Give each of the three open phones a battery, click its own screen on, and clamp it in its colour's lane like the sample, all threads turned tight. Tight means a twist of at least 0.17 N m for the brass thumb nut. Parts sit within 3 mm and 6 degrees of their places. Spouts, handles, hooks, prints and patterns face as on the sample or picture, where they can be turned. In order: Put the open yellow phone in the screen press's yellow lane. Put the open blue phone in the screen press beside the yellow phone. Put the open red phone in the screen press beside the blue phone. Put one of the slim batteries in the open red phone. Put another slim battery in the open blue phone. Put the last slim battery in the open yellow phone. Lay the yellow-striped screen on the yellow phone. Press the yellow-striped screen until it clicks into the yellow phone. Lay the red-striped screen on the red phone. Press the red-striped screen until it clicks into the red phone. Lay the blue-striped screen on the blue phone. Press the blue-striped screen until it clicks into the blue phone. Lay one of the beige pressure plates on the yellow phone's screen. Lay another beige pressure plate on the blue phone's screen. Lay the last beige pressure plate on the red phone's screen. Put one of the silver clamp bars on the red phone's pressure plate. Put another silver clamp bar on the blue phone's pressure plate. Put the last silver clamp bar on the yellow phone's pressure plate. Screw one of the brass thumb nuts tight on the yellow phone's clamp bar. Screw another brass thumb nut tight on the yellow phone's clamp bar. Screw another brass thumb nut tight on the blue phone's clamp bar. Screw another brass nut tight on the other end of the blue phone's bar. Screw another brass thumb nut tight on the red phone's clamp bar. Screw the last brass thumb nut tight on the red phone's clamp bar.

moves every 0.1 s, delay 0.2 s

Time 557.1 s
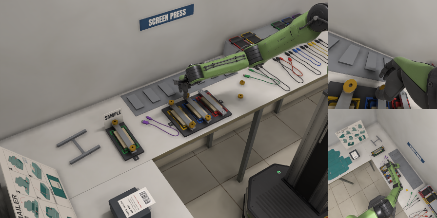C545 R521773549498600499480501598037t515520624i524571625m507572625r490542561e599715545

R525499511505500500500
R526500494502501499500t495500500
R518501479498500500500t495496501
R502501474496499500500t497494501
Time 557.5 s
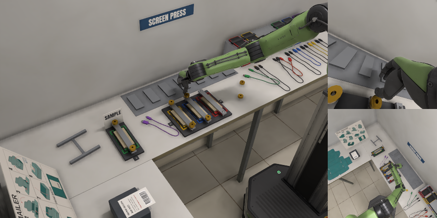C545 R524772557498600506473494596032t518526624i524572625m507573625r490541565e603714552

R489502478495498500500t500493501
R479501490t502494501
R477501504498499500500t504498501
R483500517501500500500t503501500
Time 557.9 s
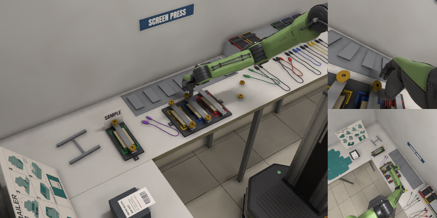C545 R527773548498600501472498596037t510521624i524572625m507573625r490541566e604716549

R495499525503501501500t503504500
R513499521505502500500t501505499
R527499511505502499500t499505499
R527500494502501499500t494502499
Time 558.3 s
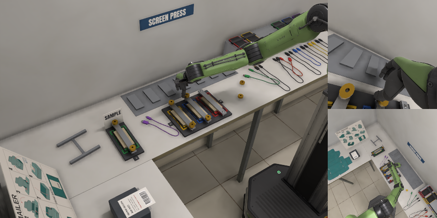C545 R519773553498600502471497596041t517517625i524572625m507573625r490541566e600714548

R519501480498500500500t493496501
R503502474496499500500t495492501
R489502477495498500500t499491502
R479501490496498501500t502493501
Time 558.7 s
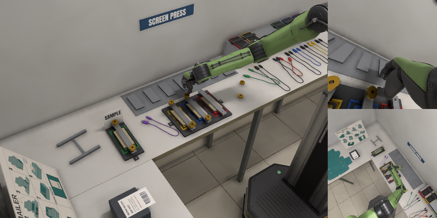C545 R529772553498600505474495596029t514528623i524572625m507573625r490541566e606715552

R477500503t504497501
R484500517501500500500t503500500
R495499525504501500500t503503500
R513498521505502500500t501505499
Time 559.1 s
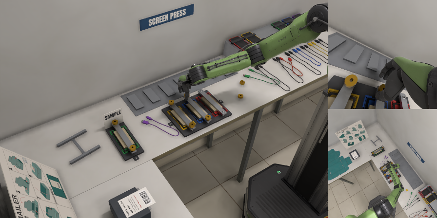C545 R521773548498600500471500596041t513516625i524572625m507573625r490541566e601715546

R527499511505502500500t498506499
R527500494502501499500t494503499
R520501480498499499500t492497500
R503501474496498500500t495493501
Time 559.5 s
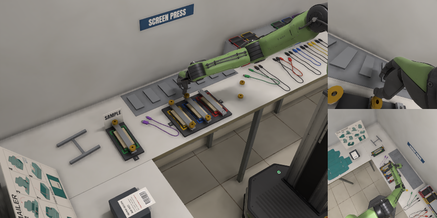C545 R522772556498600505473495596035t521523624i524572625m507573625r490541566e603714551

R490502477495498500500t499491501
R490501486t502493501
R496500495t504497501
Rt503500500
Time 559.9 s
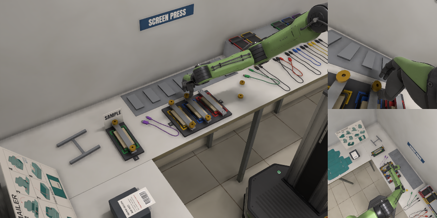C545 R527773548498600501472498596036t510521624i524572625m507573625r490541566e604716549

Rt502502500
hold
hold
R489501503500499500500i500501500
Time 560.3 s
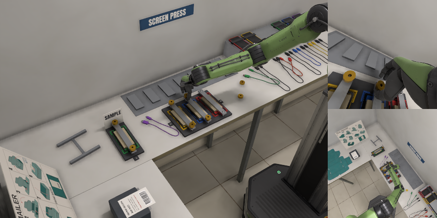C545 R526773547498600500472500596038t514519624i524572625m507573625r490541566e604716548

R480500509499499501500t501507499i500497500m499497500
R484499518501500501500t502518496i499492499m499492498r500500497
R496499525504501500500t502530492i499487497m499488496
R513499521505502499500t498498501i500502501m500502501r500500501
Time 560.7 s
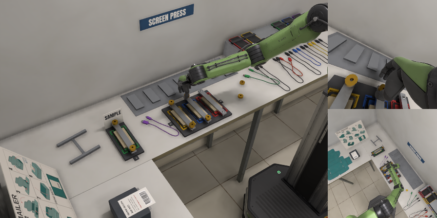C545 R522773548498600499471500596039t515518624i524572625m507573625r490541566e601715546

R525498510505502500500
R524499493502501500500i501509502
R515500480498500500500t500492501
R500501476496499500500
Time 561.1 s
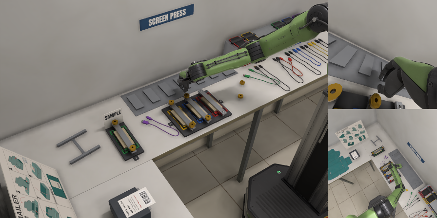C545 R525773556498600506473494596023t515530623i523568625m506569625r490541565e603714551

R487502480495498500500t502495500
R477501491
R475500504498499500500t505500500
R483499517501500500500
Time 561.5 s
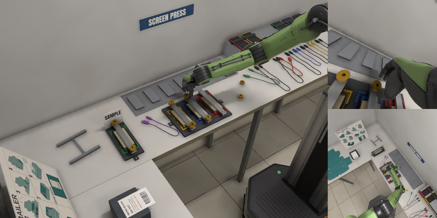C545 R527773548498600501472498596036t512521624i524572625m506572625r490541566e605716549

R496499526504501500500t502504500
R514499521505502500500t499503500
R527499509505502500500
R526500491501501500500t495500500
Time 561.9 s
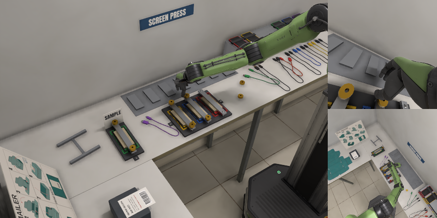C545 R520773554498600502472497596036t518520624i524572625m506572625r490541566e600714548

R516500478498499500500
R500501474496498500500t497494501
R486502478495498500500
R476501491t502495501
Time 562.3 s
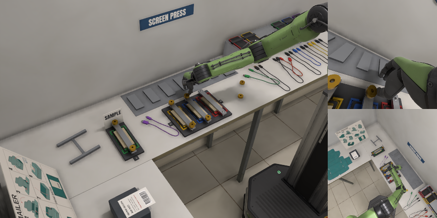C545 R529772553498600504473495596030t514527624i524572626m506572625r490541566e606715552

R475500505498499501500t504499501
R484499519501500501500t505502500
R498499527504502500500t503504500
R516499521505502500500t501504499
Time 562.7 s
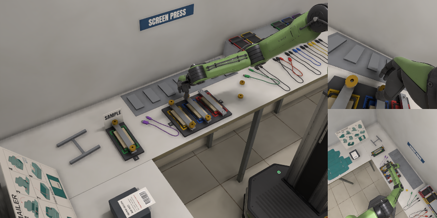C545 R521773548498600499471500596040t513517625i524572626m506572625r490541566e600715546

R529499508505502499500t500503499
R527500490501501499500t497501499
R515500476497499500500t496497500
R498501473495498500500
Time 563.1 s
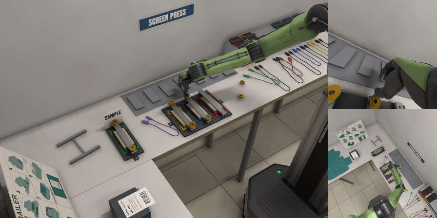C545 R525773557499600506474494596031t519525624i524572625m506572625r490541566e603714552

R484501479495498500500t500494501
R476500492497498501500t502496501
R475500506t504500501
R485500520502500500500t503502500
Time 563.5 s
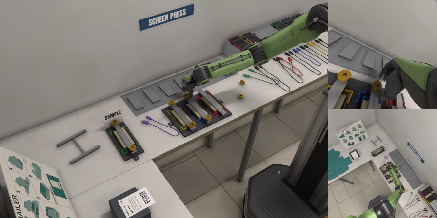C545 R526773548498600501472499596036t511521624i524572626m506572625r490541566e604716548

R499499527504502500500t502503500
R517498519505502500500t500503500
R529498508505501500500
R526497497503497500500t496500500
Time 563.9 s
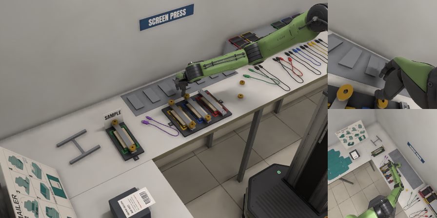C545 R519773553498600502471498596037t517520625i524572625m506572625r490541566e600714548

R516495492502492500500t496498500
R505491493502490499500
R497490492501490499500t500499500
R491494480498489498500
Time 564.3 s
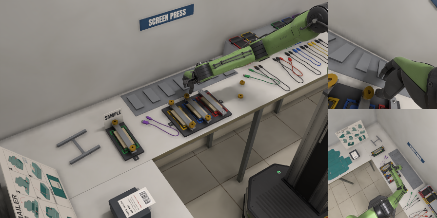C545 R529772556498600507470492595034t516523625i524572626m506572625r490541566e608714555

R490499470496488497500
R494503477497488497500
R497506491500488499500
R500510499500489500500
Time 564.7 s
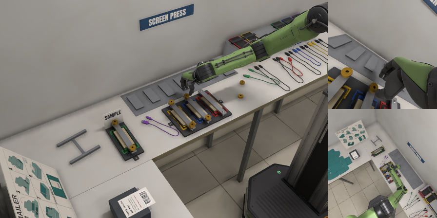C545 R527769549499600506454494589034t515522625i524572626m506572625r490541566e607715554

R501512500500490500500
R500509500500494500500
R500503499
R500500499
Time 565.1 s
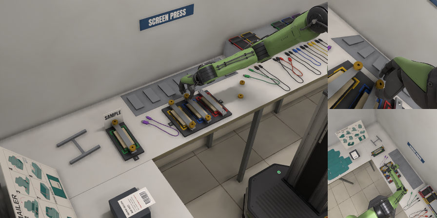C545 R526772545500600505438496578035t515522625i524572626m506572625r490541566e609716554

Rt500505500i500495500m500495500
Rt500512500i500488500m500488500
Rt501510498i499495499m500496499r500500499
Rt502522493i499490497m500491496r500500497
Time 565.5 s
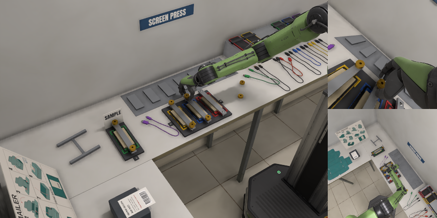C545 R526773545500600505437496577034t515522625i524571626m506571626r490541566e610716554

Rt503531486i498487494m499486492
Rt504532486i498485495m499484493r500500497
Rt504532486i497484495m500483493r500500497
hold
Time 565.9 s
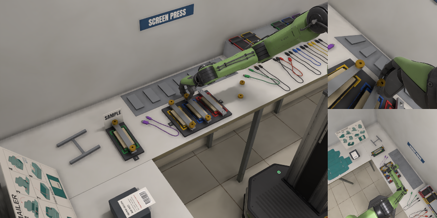C545 R526774545500600505437496577019t515531623i524564625m506566625r490541564e610716554

R499499501500501500500r500500497
R499499500499508500500r500500497
R499499500497515500500
R499499500497518500500m499484493r500501497
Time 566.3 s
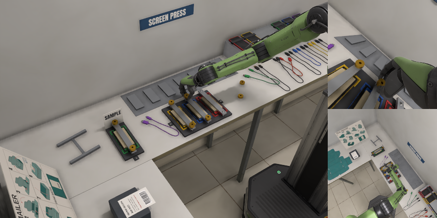C545 R526773545500600505437496577018t515531624i524564625m506565625r490541561e610716554

R499499500497518500500
R499499500497518500500
R499499501498518500500r500501499
R499500501498518500500
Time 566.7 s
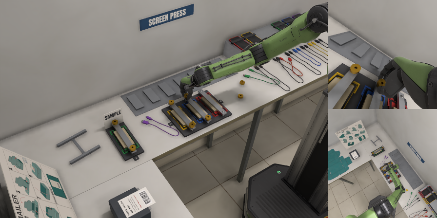C545 R526773545500600501458499591018t513531624i524563625m506565625r490542557e606717549

R499500501498519500500t508533485r500501499
R500499500499519500500
R500499500499518500500t511533485i498487495
R500500500499518499500
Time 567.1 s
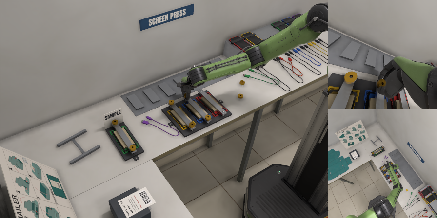C545 R525773545500600498485502599018t510531624i524562625m506565625r490543556e600716544

R500499500500519499500
R500499500500519500500
R500499500500519500500t513533485
R500499500501518499500
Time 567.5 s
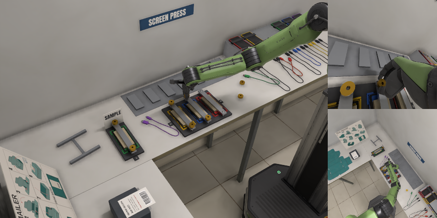C545 R525773545500600497509503600017t510531623i525561624m506565625r490543556e595715538

R500499500501519499500t516533485
R499499500501519500500
R499499500501517500500t517534484i496486494
R499499500501511500500
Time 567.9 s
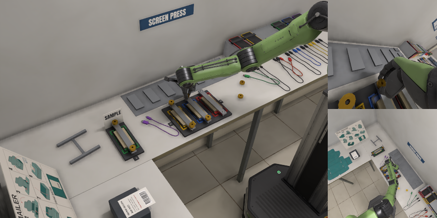C545 R526773545500600498536502593017t508531623i525562625m507565625r490543556e588712532

hold
Rt519534484
hold
Rt515526490i498488496m499488495
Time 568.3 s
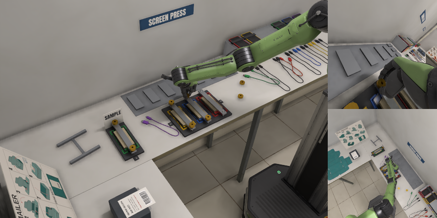C545 R526774545500600500553500585017t508532623i524563624m507565625r490543556e584709529

R499499500t506509498i499496499m499496499
R500499500t500499500i500501500m500501500
Rt500498500i500502500m500502500
R500500500500498500500t501497500i500503500m500503500
R500500500499486500500t501497500i500504500m500504500
